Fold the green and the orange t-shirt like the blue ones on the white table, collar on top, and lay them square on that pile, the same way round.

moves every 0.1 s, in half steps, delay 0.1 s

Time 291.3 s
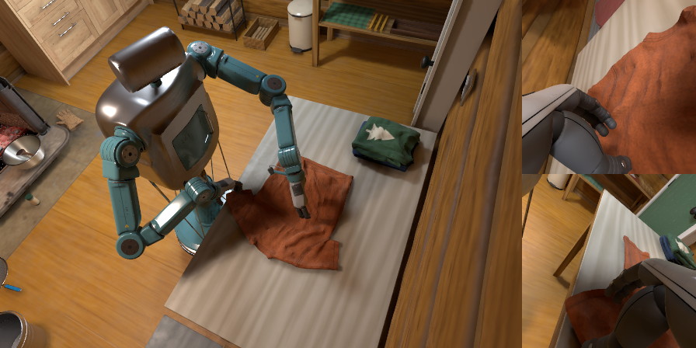C557 R438792416499600500573501568071t515505624i521590626m504590626e365761360 L510793401522598502488501599040t515481624i521426625m504426625e488731494

R512482460500530500500i500506500 L496482569500482508500
R514484458500530500500i500504499 L495484571500482508500
R518486459500530500500 L496486569498482508500
R520490460500530500500 L496488569498484508500e511492566
R520492462498530500500 L496492569501484506500
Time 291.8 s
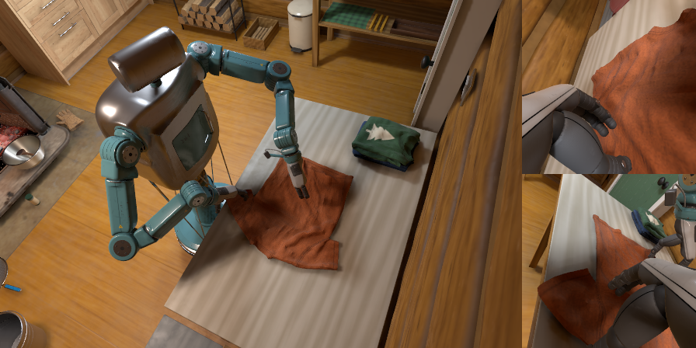C557 R442788405499600500588500547096t515490624i521604625m504604626e361759358 L508788419516599503472502596040t515481624i521426625m504426625e493730513

R522494462499530498500 L494494567501482506500
R523496464500532498500 L493498564500482508500
R527498463500534500500 L492498566499480506500
R532502462500534500500 L492500568499480506500
R536502461498536500500 L491504570497478505500
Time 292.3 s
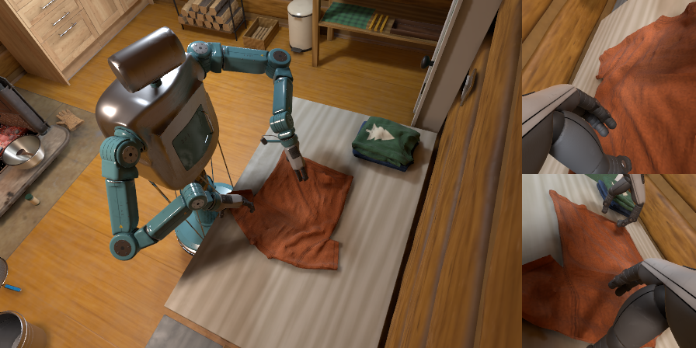C557 R448786395500600501598500519096t515490624i521604624m504604626e362760359 L506786436509599504457501590040t515481624i521426625m504426625e493730529

R539504458498538500500 L489506569497478503500
R543506459500538500500 L487506571499478504500
R543508459500536500500 L487506569499480504500e481494561
R542508461498536500500 L490508568497478505500e480492559
R539508464498536500500 L489512563497478505500
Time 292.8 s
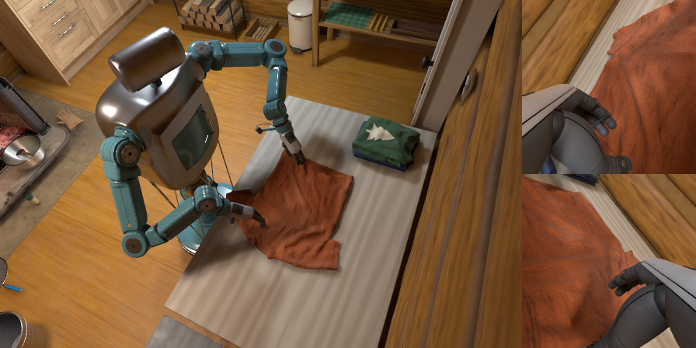C557 R458788385500600501599500486096t515490624i521604624m504604626e370764363 L503787455505600503440501580040t515481624i521426625m504426625e489730546

R539510468500536500500 L489512555497478503500
R536512472500538500500 L491512547499480504500
R530514478498538500500 L493512537499478504500
R522518485498532500500 L493518527499480504500
R517524490498520500500 L495528519500486502500
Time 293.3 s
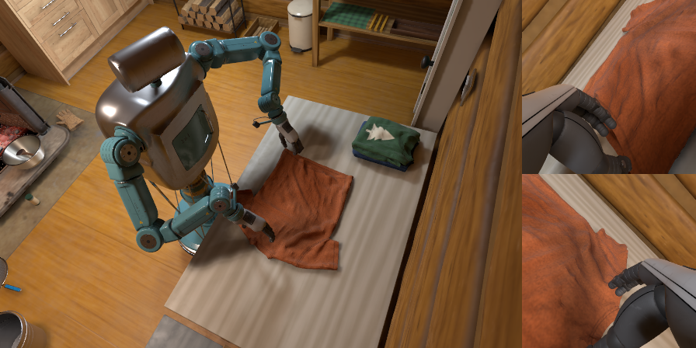C557 R468791377500600500588500453096t515490624i521604624m504604626e380768369 L500790469501600501425500566040t515481624i521426625m504426625e483730558

R512532493500512500500 L497536514500492500500
R510540494500508500500 L496544509500494500500
R507540498500506500500 L497544505
R504532499500506500500 L500536502500496500500
R502520500 L500522500
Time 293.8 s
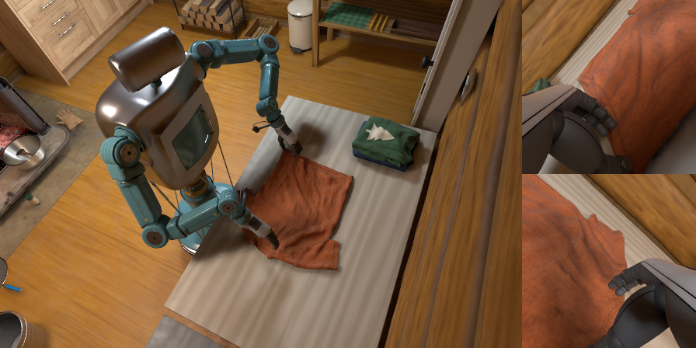C557 R471799375500600500582501443096t515490624i521604624m504604626e382770373 L499800472500600500420500560040t515481624i521426625m504426625e481734559

R500510500 L500510500
hold
L500500500
R500500500
hold
R500502500 L500502500
hold
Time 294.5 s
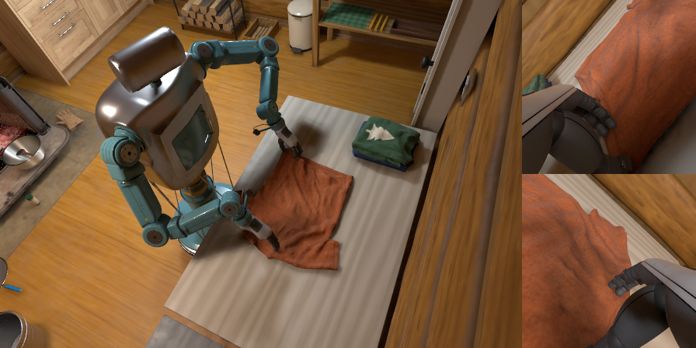C557 R471802375500600500581500441096t515490624i521604624m504604626e382771374 L499803472500600500419500559040t515481624i521426625m504426625e481736558

R500504500
hold
R500504500 L500502500
L500504500
R500504500 L500504500
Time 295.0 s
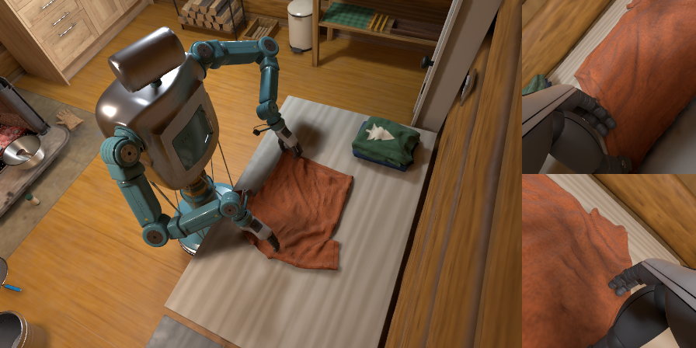C557 R471803374500600500581500441096t515490624i521604624m504604626e381771374 L499803472500600500419500559040t515481624i521426625m504426625e481736558

L500504500
R501504496 L499504498
R502504492498498500500
R503504486498494500500 L497504495
R504504483500492500500 L495504495500498500500
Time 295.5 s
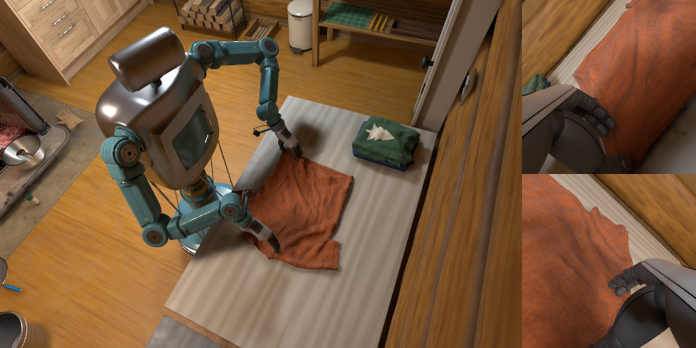C557 R472804373500600500582500442096t515490624i521604624m504604626e381771374 L499804472500600500419500559040t515481624i521426625m504426625e480737558

R505504479500492500500 L495502495
R506504477500492498500 L494502492500498502500
R506504477500490500500m500501499 L494504492500498502500
R506504475500490500500 L494504492500498500500
R508504475500490500500 L496502493500498500500m500499500
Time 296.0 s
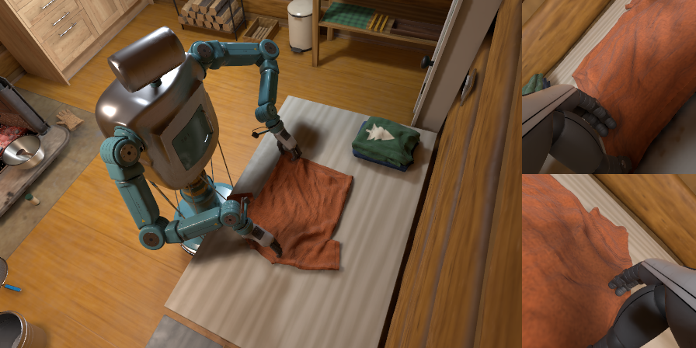C557 R473804369500600500586499448096t515490624i521604624m504603625e380769371 L498804470500600500418500557040t515481624i521426625m504426625e481738556

R508502477500490500500m500501500 L496502493500498500500
R506502475500490500500 L496504493500498502500i500500501
R506502475500490500500 L494502492500498502500
R506502477502492500500m500501501 L494502492500496500500m499499501
R505504479502494500500 L496504493
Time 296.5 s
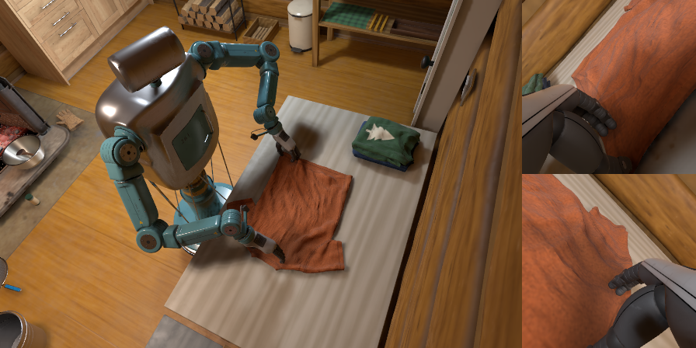C557 R475805362501600499590499457096t515489623i521604624m504604625e380766367 L497804469500600499417500556040t515481624i521426626m504426625e481740554

R504504483500494500500m499501501 L498504493
R503504488 L499502496
R501504494500498502500 L499502498m501499500
Li500499499
hold
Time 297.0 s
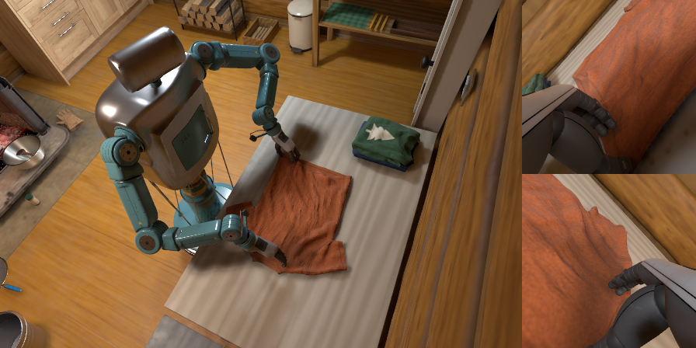C557 R476804358501600499592499461096t515490624i521604624m504605626e381765365 L496804467500600499416501555040t515481624i521426626m504425625e481741553

hold
hold
R500490500m500499500 Li501500500
R500478500
R500464502 Lm500500501
R497458505 L500502500i500500501
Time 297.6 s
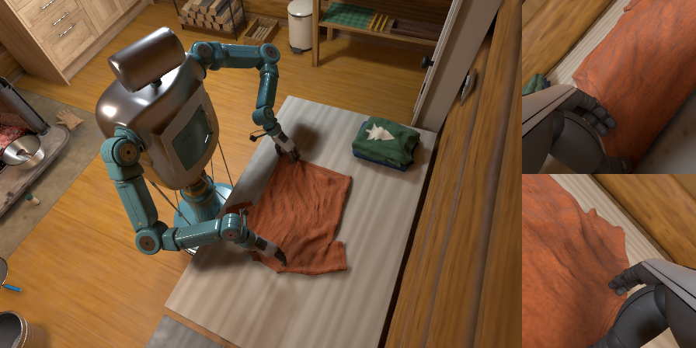C557 R476802358500600499592499461096t515490624i521604624m504605626e381764365 L496804467500600499416501555041t515481624i522425625m504425625e481741553

R499472504 Lt501499501
R500490502 Lt501500500
hold
hold
Li499500500
R497498503500498500500t500508501i500491501m500495500
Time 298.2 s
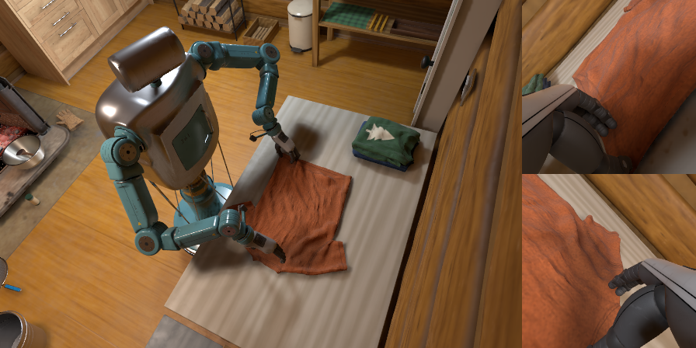C557 R475797359500600499592499461096t515490624i521604624m504604626e381763363 L496804467500600499416501555040t515481624i522426626m504426626e481741553

R491494510t500514501i500486501m500490500
R485490519500498500500t500513500i500487500m500489499 Li500500499m500500499
R479488528502496500500t500510500i500489500m500489500
R473486535502494500500t500511500i500488500m500488500
R467486542500494500500t500514500i500488500m500488500
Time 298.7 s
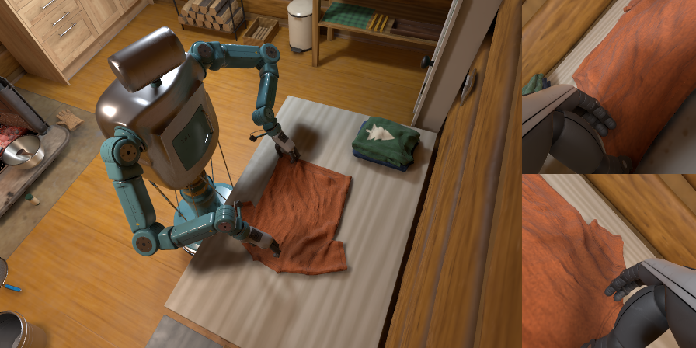C557 R472795363500600500593499463071t515505624i521588625m504592625e379763363 L496804467500600499416501555040t515481624i521426625m504426625e481741553

R465486543500494500500t500512500i500490500m500488500
R466488545502494500500t500503500i500495500m500495500 Lm500500501
R466490545502494500500t500502500m500495500 Lt499500501
R466494545500494502500t500502500i500497500m500499500 Li500500501
R467496543500494502500t501514497i500490498m500495499
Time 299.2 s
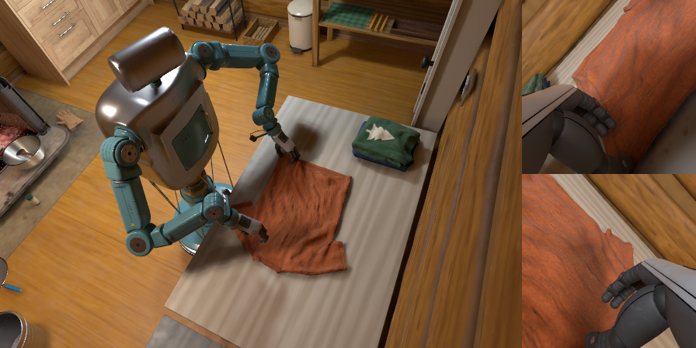C557 R463791375501600500595499468044t515517625i521575625m504577625e373765364 L496804467500600499416501555040t515481625i521426625m504426625e481741553

R466498545502494500500t500502500i500499500m500499500
R466502547502494500500t500498500i500503500m500499500
R465504551500492500500 Lt500500499
R465506553500492500500
R463508553500494502500
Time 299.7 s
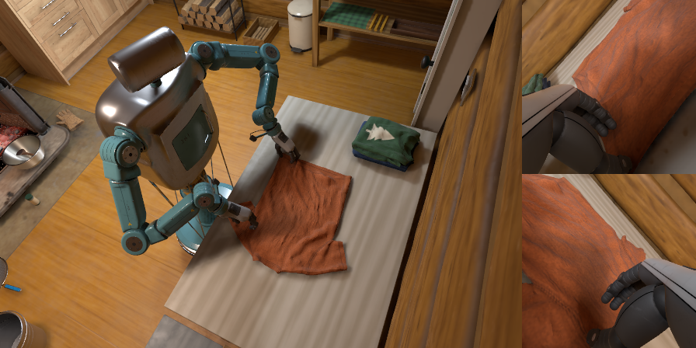C557 R453791388501600500597499474039t515520624i521574625m504575625e367767366 L496804467500600499416501555040t515480625i521426626m504426625e481741553

R463510551500494502500 Li501499499
R468514548500494500500
R471516542502494500500
R475518537502494500500
R479524528500494500500
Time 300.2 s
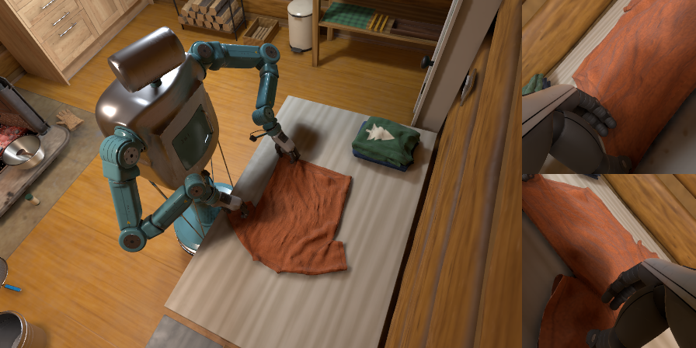C557 R444794400500600500598500479040t515520624i521574625m504575625e361770370 L496804467500600499416501555040t515480624i522425625m504426625e481741553

R485532521e480502506
R490536514 Li499501501
R494532507
R497522503
R498510501 Lt500501501
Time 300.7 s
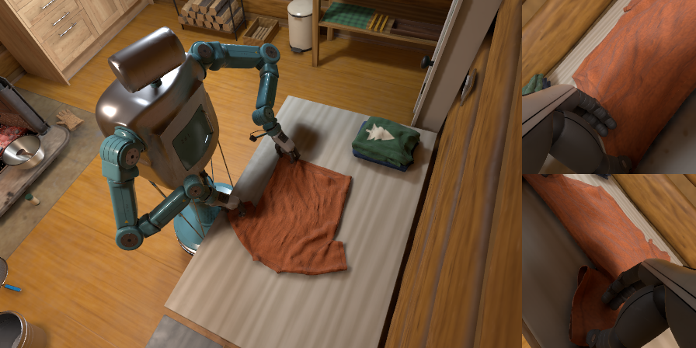C557 R441802405500600500598500481040t515520624i521574625m504575625e356771372 L496804467500600499416501555040t515480624i521426626m504426625e481741553

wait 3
Lt500500499m500499500
Li500499499
R501502504
R502506509 L500504500
R502508507 L500506500i501500500
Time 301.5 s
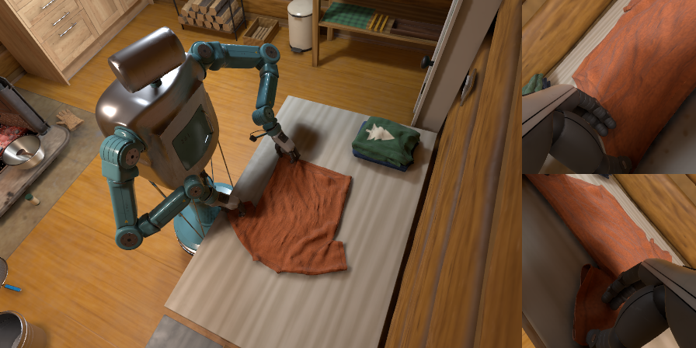C557 R441803405500600500598500481040t515520624i521574625m504575625e356771373 L496804467500600499416501555040t515481624i521425625m504425625e481741553

R501508502
R500506500
R500506500
R500508500 Li500500501
Lt500499501
Ri500501501m500500501
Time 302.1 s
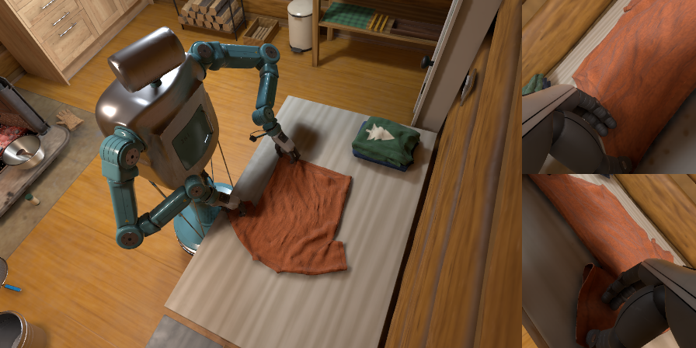C557 R441804406501600500598499481040t515520624i521574625m504575625e356771374 L496805467501600499416501555040t515481624i522426625m504426625e481741553

Rt500499501 Li499500500
Lt501500500
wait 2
R500508500t500506500i500494500m500495500 L502506500t500494500i500505500m500505500
R502506499 L504506499t500495500
R504506499i500493500m500494500 L504506499t500495500i500505500m500505500
R504506499t500506500i500493500m500495500 L504506499t500495500i500506500m500505500
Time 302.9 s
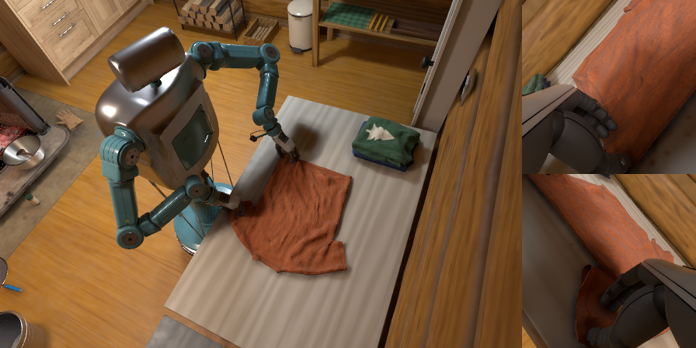C557 R442804406500600500598500481032t515523625i521569626m504570625e356771374 L496804467500600499416501555033t515477625i521429625m504430625e481741553

R504506499t500506500i500493500m500495500 L504506499t500495500m500504500
R505506497t500506500i500493500m500495500 L505506497t500495500i500506500m500504500
R507506498t500507500i500493500m500495500 L505506497t500494500i500506500m500504501
Rt500507499i500492499m500495500 L505506497t501494500i500506500m500504501
R504506499t500507499i500492499m500495500 L504506499t501494500i500506500m500505500
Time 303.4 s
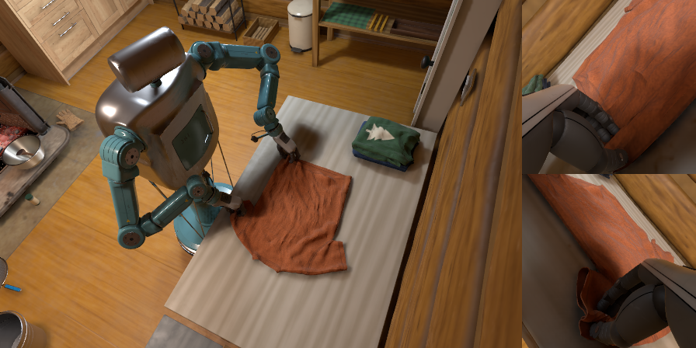C557 R443804406500600500598500481018t515529625i521560626m504563625e357772374 L497804466500600499416501555021t515472625i521436626m504436625e482741552

R504506499t501506500i500493500m500495500 L504506499t500494500i500506500m500505500
R506506499t501505500i500494500m500495500 L504506499t500494500i500507500m500505500
R504506499t500505500i500493499m500495500 L502506499t500494499i500507499m500505500
R505506497t500507500m500495500 L502506499t500493499i500508499m500505500
R505506497t500502500m500495500 L504506499i500507499m500505500
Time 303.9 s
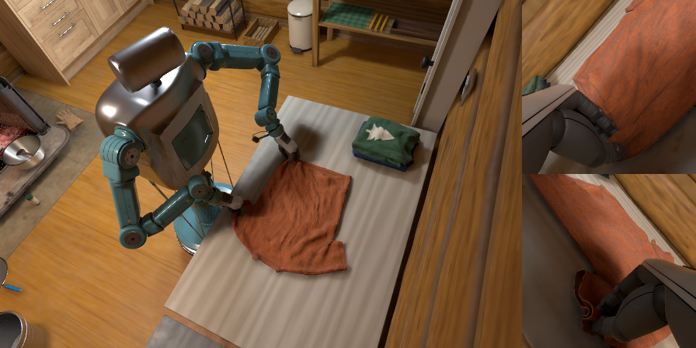C557 R444804406500600500598500481003t515535625i521550626m504554626e358772374 L498804465500600499416501555004t515464625i521446626m504444625e482741551

R507506498t501502499i500498500m500494500 L505506497t500495500i500507499m500505500
R507508498m500494499 L505506497t501498499i500506498m500506500
R505506497t502520494i498490496m500496497 L504506499i500503499m500506500
Rt504533487i497482491m501494495 Lt501487496i499506498m500502498
Rt506542479i496475486m501491493 Lt503472491i498514494m501505496
